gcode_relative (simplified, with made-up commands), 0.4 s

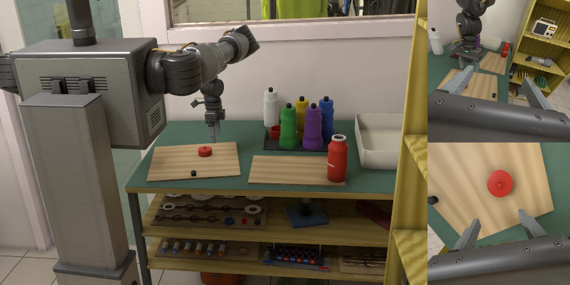R 573 -202 101, -1 0 -100, 100 2 -1, 75. L 399 14 279, 18 -97 -18, -98 -18 0, 96. Base. Camera -1033 -645 830, 88 25 -41, 24 -97 -7

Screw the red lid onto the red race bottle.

T1 G91 G1 X10.9 Y40.3 Z-19.3 A0.4 B0.2 C8.3 S74.6
